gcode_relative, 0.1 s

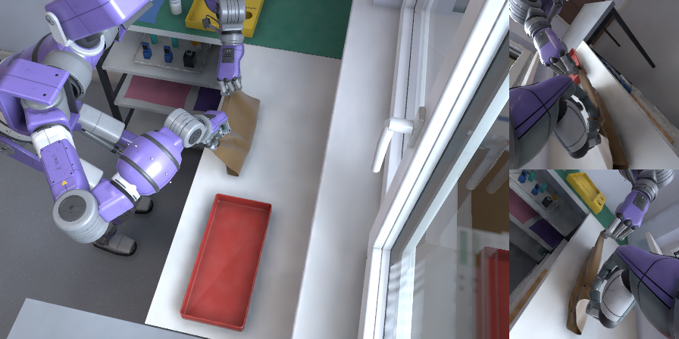R 483 -85 858, 25 3 -97, 6 100 5, 0, tips 17 37 106, 19 51 107, 7 45 63, -10 43 55. L 477 94 859, 24 -2 -97, 1 100 -2, 0, tips 16 -38 105, 21 -51 108, 6 -45 63, -10 -43 56. Camera 758 -858 1970, -12 53 -84, 97 23 1

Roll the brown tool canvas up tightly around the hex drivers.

T1 G91 G1 X-8.9 Y-0.4 Z-12.9 A-0.4 B-1.0 C-0.2 S0.0
T2 G91 G1 X-8.2 Y-0.6 Z-12.9 A0.1 B-1.1 C-0.1 S0.0
